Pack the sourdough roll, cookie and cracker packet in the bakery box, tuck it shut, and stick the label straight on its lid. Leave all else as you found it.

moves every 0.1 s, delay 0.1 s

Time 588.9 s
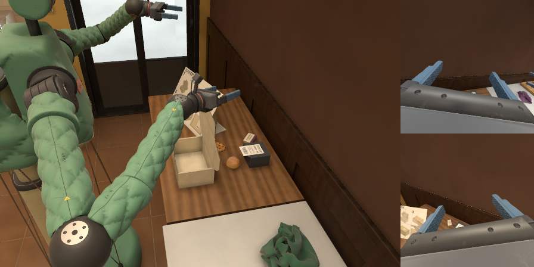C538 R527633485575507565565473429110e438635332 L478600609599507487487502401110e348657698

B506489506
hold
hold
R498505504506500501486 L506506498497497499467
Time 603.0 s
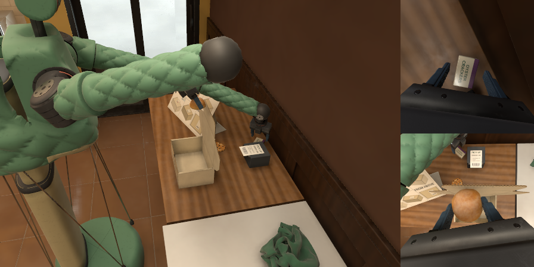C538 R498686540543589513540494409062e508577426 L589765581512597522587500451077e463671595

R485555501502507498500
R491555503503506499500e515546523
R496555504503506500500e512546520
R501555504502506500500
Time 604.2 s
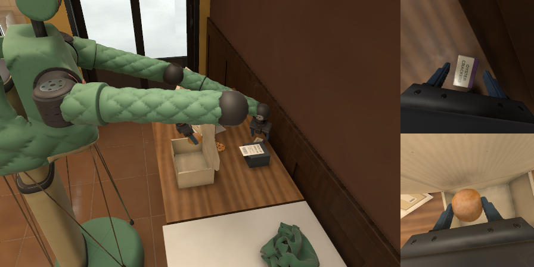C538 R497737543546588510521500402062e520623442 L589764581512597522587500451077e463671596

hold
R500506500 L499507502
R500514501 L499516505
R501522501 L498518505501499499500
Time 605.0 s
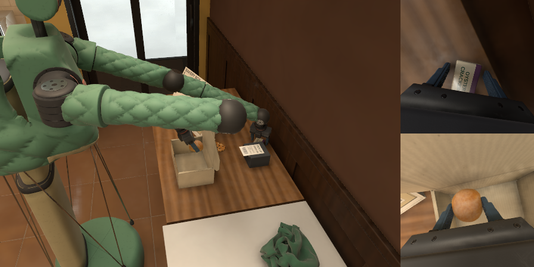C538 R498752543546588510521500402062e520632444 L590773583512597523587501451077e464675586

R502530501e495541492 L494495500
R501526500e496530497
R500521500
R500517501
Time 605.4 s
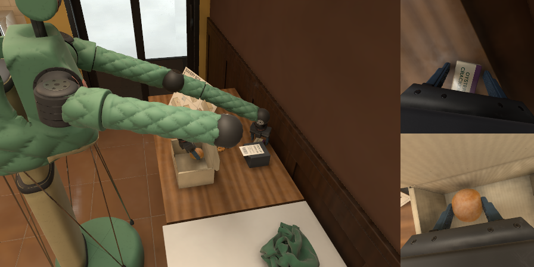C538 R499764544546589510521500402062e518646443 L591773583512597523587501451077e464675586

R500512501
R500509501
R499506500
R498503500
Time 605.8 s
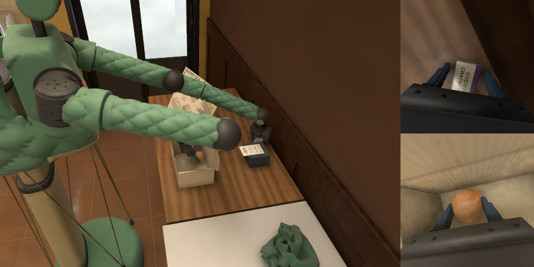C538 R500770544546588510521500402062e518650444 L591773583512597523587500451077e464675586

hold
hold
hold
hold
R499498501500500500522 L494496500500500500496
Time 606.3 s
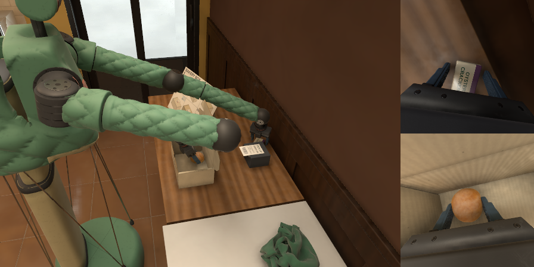C538 R500771544546588510521500402062e517651444 L591773583512597523587501451077e464675586

hold
R499499500 L493495499
L493494500500500499496
hold
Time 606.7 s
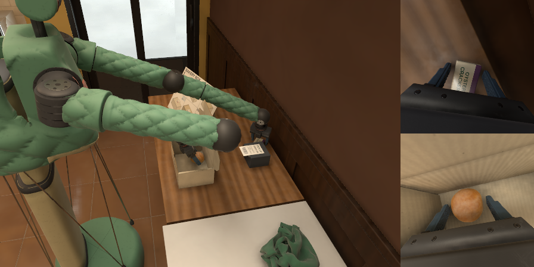C538 R500771544545588510521500402084e517651444 L591773583512597523587501451069e464675586

L494496501500500500496
L494496500
L493495499500500500496
hold
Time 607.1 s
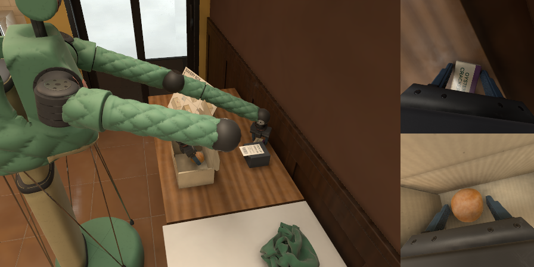C538 R500771544546588510521500402084e517651444 L591773583512597523587501451061e464675584

L493495500500500499496
hold
L493496501500500500496
L494496500
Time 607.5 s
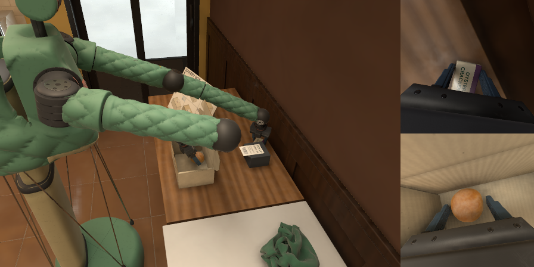C538 R500771544546588510521500402084e517651444 L590773583512597523587501451055e464675586

L494496499500500500496
hold
L493496500499500499496
R498497501 L493495500499500499505
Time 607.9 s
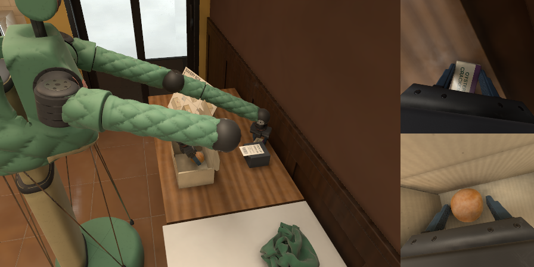C538 R500771544546588510521500402084e517651444 L591773583512597523587501451054e464675584

R498488501 L495488501
R497477500 L496479500
R495463499 L494468500
R494454499 L490463498500501500500e499486517
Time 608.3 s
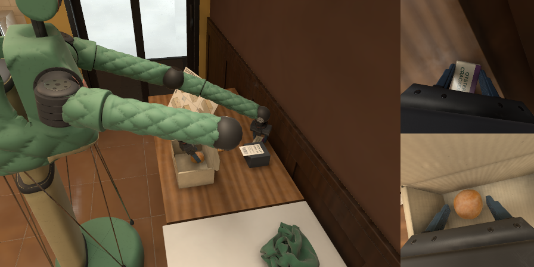C538 R499764544545588510521500402084e518648443 L590768583513597523587500451054e464674591

R495452500500501500500 L482461500500502500500e495484530
R495454500 L474463500500503500500
R494458500503504500500e501478491 L467464500499504500500
R493460499507509500500 L462463499499505500500
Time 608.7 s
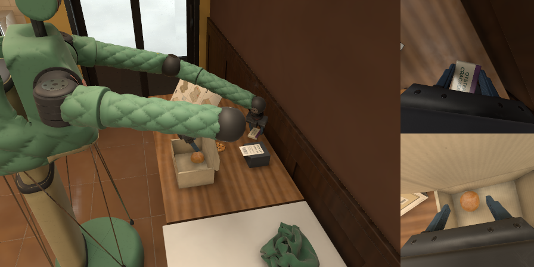C538 R497742543546588511518503402084e519634438 L580751582515596522585499447054e457665618

R492464498512515499500 L459460500499505501500
R491468499517521499500 L457459498499505501500
R492471499520524500500 L458461497499505501500e483485533
R492470499521526500500 L457460498500505500500e482483532
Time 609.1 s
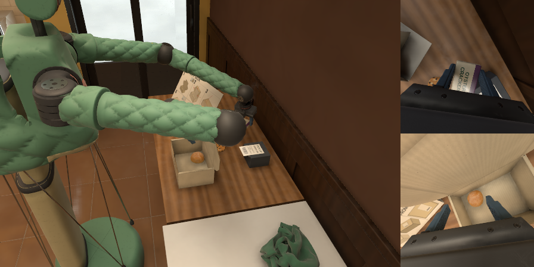C538 R494730543550585516495522403084e518634431 L564736582517596521581498442054e450660634

R491468500521525501500 L457461498500505501500e481486529
R491465500521526502500 L455460498499506501500e481485528
R492463501520526503500 L456463498499506501500e481487525
R493459502520526505500 L456462498499506500500e481485524
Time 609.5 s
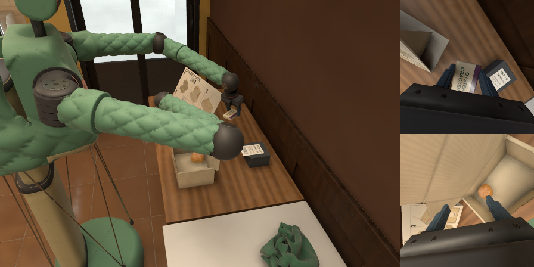C538 R491716542555580522459549423084e516641423 L546720581519596519576498435054e441651650

R494456502518525509500 L455464498499506500500
R496451502517525513500e498497489 L453464499499506501500
R501448501515523516500e498489484 L452465500499507501500
R507448498512522520500 L451468501499508501500
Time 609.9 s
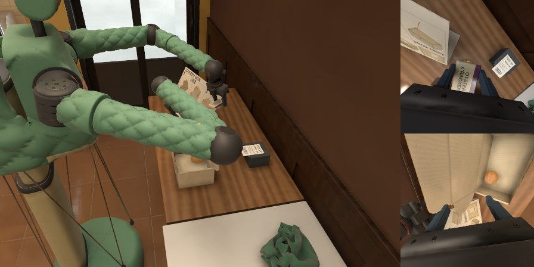C538 R489696543551583523428556459084e515642419 L527705581521597516570497428054e430644663

R514454493511519524500 L448475500499510501500
R521463487511514526500 L447484497499511502500
R528477479514509527500 L448497489499512502500
R533491473518506527500 L450510480499512502500
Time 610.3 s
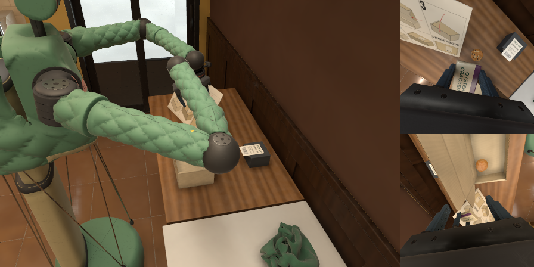C538 R497678539526592529405530488084e512638405 L505696581522597512558497419054e418639673

R534506467521503524500 L458522470499512502500e496514501
R533517464523500521500 L466529464499511501500e506518493
R528525462522498517500 L473533460499510501500e514522487
R523528462520497513500 L479534460499509500500
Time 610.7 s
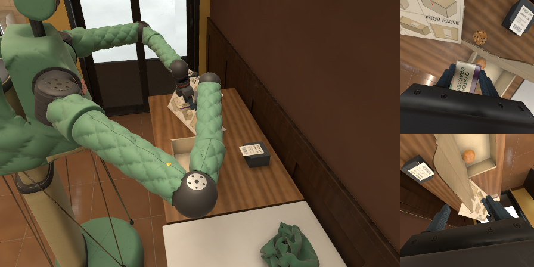C538 R511682525496583556400498495084e494645373 L488706568522597507544496410054e414644675

R519530461516497509500 L486537461500509500500
R515531459513496505500 L491539462500509501500
R512530457509496501500e472502473 L497540463500509501500
R510531454506496498500e475498477 L503542466501509501500
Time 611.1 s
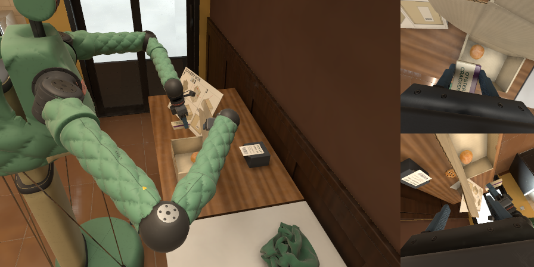C538 R519695507484567572401489488084e477650354 L483723551522598504531497405054e423655666

R509531452503495496500e477497479 L507536472502508501500
R508531451501495494500 L508528480501506500500
R506525458500496493500 L505516489500504500500
R503518469499497494500
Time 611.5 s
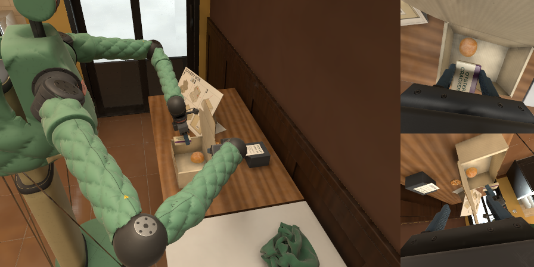C538 R523709486483565574402496481084e464647343 L486738539521598504521499402054e432664655

R501510482499498496500
hold
L499499501
hold
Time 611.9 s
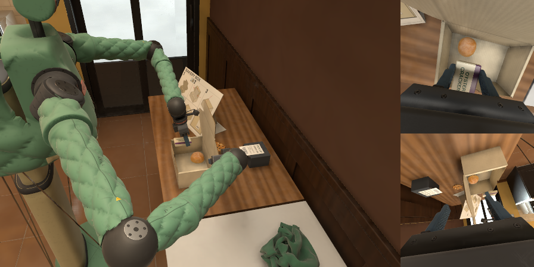C538 R524713479484566573402500479084e460645339 L486738539521598503520499402054e432664655

hold
hold
hold
L497497501
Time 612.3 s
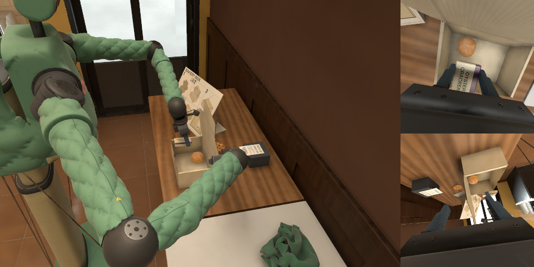C538 R524713479484566573402500479084e460645339 L486738539521598503520499402054e432665654

hold
R498498501
hold
L499498500
L499500500
L499507500
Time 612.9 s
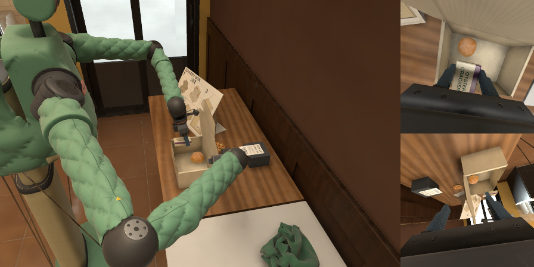C538 R524713479484566573402500479084e460645339 L486738539521598503520499402054e432664655

L498515500
L498523500
R499498501 L498529500
L498532500
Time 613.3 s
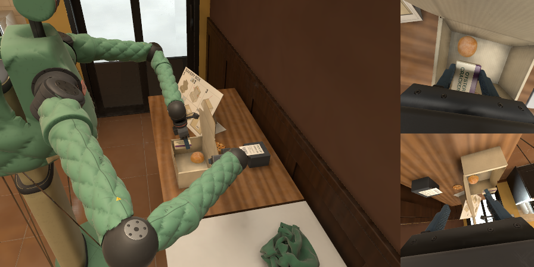C538 R524713479484566573402500479084e460645339 L486744539520598503520499402054e432668654

L498531500
L498531500501500499500
L498531500
L499525499
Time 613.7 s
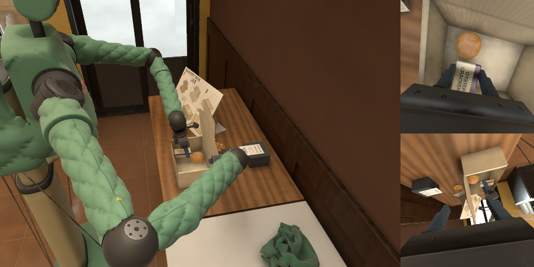C538 R524713479484566573402500479084e460645339 L486759539521598504520500402054e430675651

L498520500
L498516501
L499511501
L498508500
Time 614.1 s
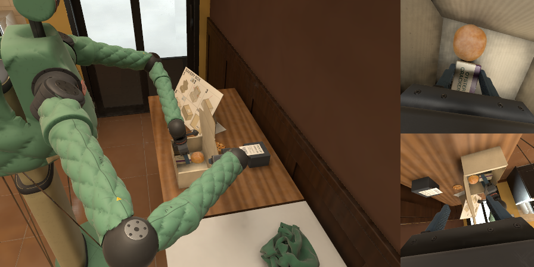C538 R524713479484566573402500479084e460645339 L486769539521598505520500402054e429681649

L498506500
hold
hold
hold
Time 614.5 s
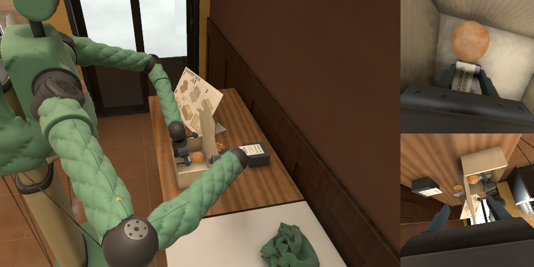C538 R524713479484566573402500479084e460645339 L485772539521598504520500402054e429682649

L499498501500499500540
L499498501500499500540
L499499500500500500540
L499499500500501500540
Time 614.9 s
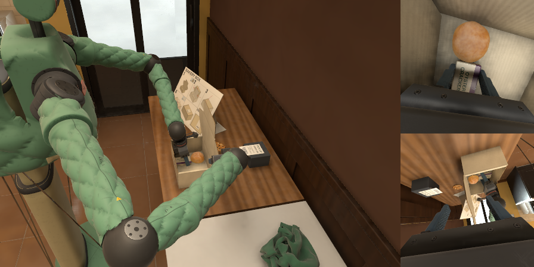C538 R524713479484566573402500479084e460645339 L486772539521598505521500402064e429682649

L499499500500500500521
hold
L498496501
L499486501
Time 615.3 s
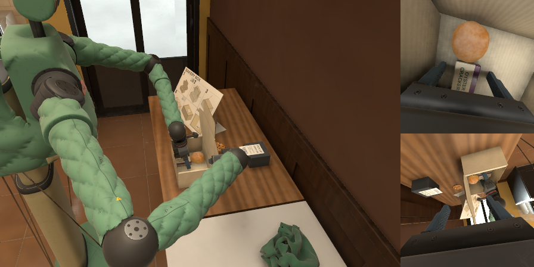C538 R524713479484566573402500479084e460645339 L486772539521598505521500402096e429682648

L500475500
L500463500
L500454501
L500450501499500500500e508473506
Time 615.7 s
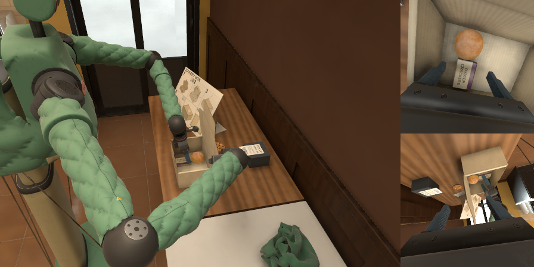C538 R524713479484566573402500479084e460645339 L486760539521598505521500402096e430678650

L499449501498500500500
L496449501495500500500
L492448501490499500500
L486447503483498501500
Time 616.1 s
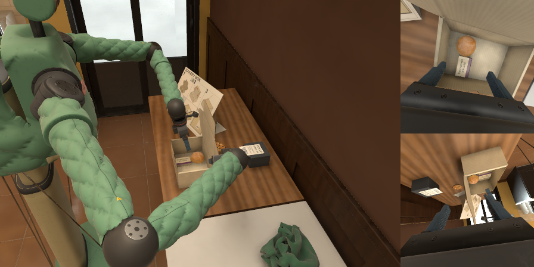C538 R524713479484566573402500479084e460645340 L485736539521598497522492403096e429665658

L484445503477497503500
L487443504476494506500
L494442504478492511500
L503442504480491516500
